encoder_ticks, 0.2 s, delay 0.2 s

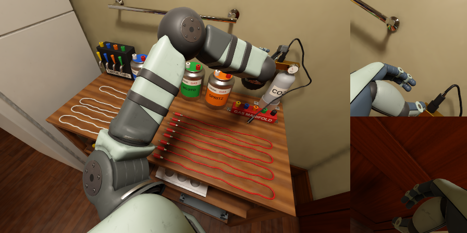R joints 170 32 10 99 76 -18 7, 431 -469 288, -1 0 -100, 34 -94 0, 26, tips 13 20 104, 20 58 105, 5 59 105, -8 34 56. L joints 134 17 32 90 47 42 85, 711 251 310, 96 -25 -13, -25 -97 0, 29, tips 12 -19 105, 20 -60 106, 5 -60 106, -8 -34 55. Torso joints 593. Base. Head 52 50. Camera 103 60 582, 40 50 -77, 78 -62 0
3984,2410,2164,3177,2915,1843,2123,26,13,20,104,20,58,105,5,59,105,-8,34,56,3577,2243,2409,3071,2583,2524,3015,29,12,-19,105,20,-60,106,5,-60,106,-8,-34,55,593,0,0,2048,2635,2617

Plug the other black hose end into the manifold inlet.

3983,2409,2165,3175,2915,1841,2122,26,13,20,104,20,58,105,5,59,106,-8,34,55,3683,2200,2494,3239,2826,2367,3140,30,12,-18,105,20,-61,106,5,-61,106,-8,-33,56,593,0,0,2048,2634,2617
